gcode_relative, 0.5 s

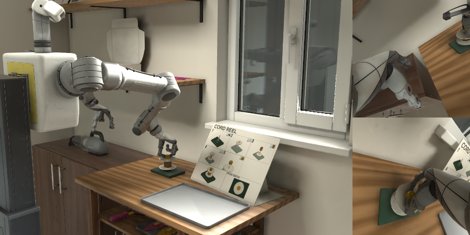R 693 -16 85, 0 2 -100, 82 -57 -2, 12, tips 16 30 122, 24 68 123, 7 48 68, -11 46 61. L 517 289 218, 0 0 -100, -99 -12 0, 104, tips 9 11 133, 26 -112 135, 7 -113 135, -11 -43 71. Base. Camera -703 -1446 673, 70 69 -19, 70 -71 -1

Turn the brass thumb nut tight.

T1 G91 G1 X-0.4 Y-1.1 Z-0.6 A0.3 B-0.3 C-0.4 S0.0
T1 M100 (thumb) 1.3 0.5 -0.2
T2 G91 G1 X0.4 Y0.5 Z-0.3
